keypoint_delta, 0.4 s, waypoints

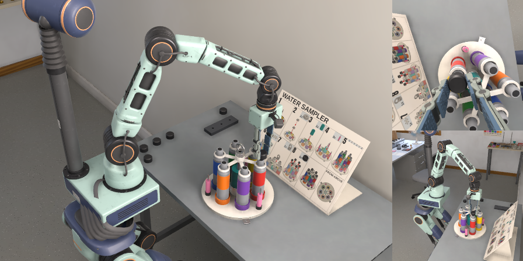R 224 1036 1289, 1 100 0, -79 0 -62, 34. Base. Camera 1264, 0 59 81, 100 0 0

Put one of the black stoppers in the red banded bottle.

R498511500474500480527500522 B500500500
